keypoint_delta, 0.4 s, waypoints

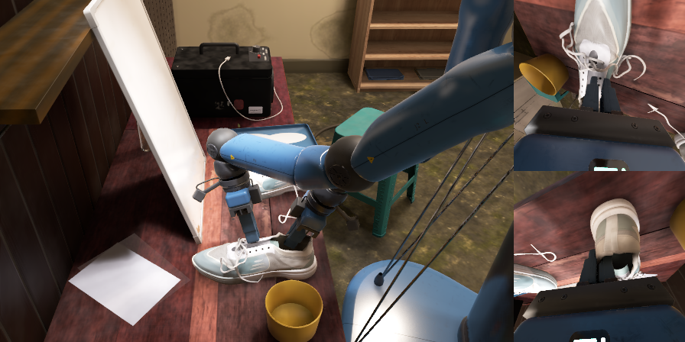R 89 768 758, -42 91 4, -13 -1 -99, 8. L -3 744 749, 29 90 -33, 5 33 94, 10. Base. Camera 825, 1 60 80, 100 -1 0

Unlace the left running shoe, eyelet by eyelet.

R500503501500501492502501508 L481506499500501500500501500 B500500500
